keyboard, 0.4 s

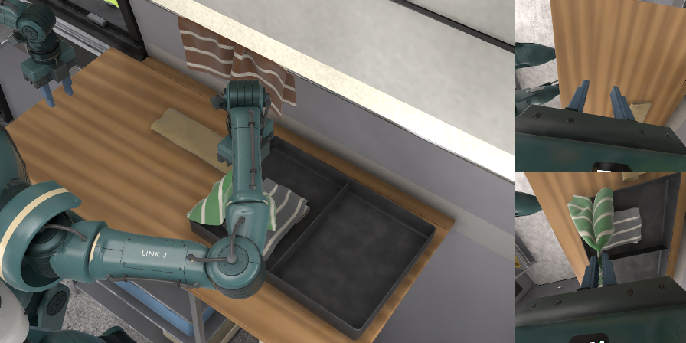R -18 1068 864, 1 100 0, 62 0 79, 8. L -448 1132 1143, 0 100 0, 68 0 74, 40. Base. Camera 1290, 0 78 63, 100 0 0

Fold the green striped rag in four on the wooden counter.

R> a8 r17 w1 e1 x3
